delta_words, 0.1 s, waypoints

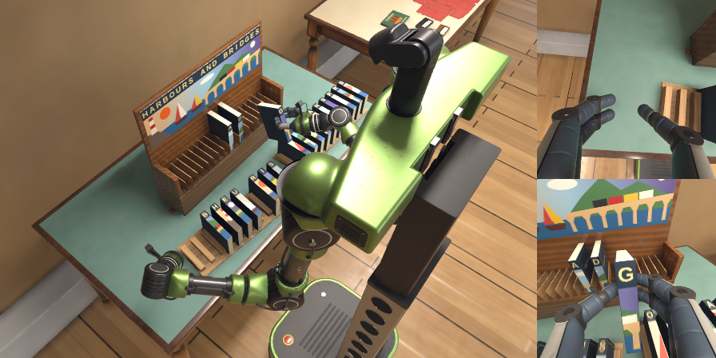R 47 1182 1157, -65 39 65, 71 0 71, 18, tips 0 -17 144, 12 18 147, -12 18 146. L -333 1298 616, -39 86 32, 63 0 77, 30, tips 0 24 145, 12 -23 147, -12 -23 147. Base. Camera 1480, 0 80 60, 100 0 0

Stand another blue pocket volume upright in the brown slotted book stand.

R right 64 down 26 away 77 tipaway 10 tipleft 10 close 14t500520490i500483493m500483493 L right 0 tipaway 0 open 1t500500500i500500500m500500500 B501500500
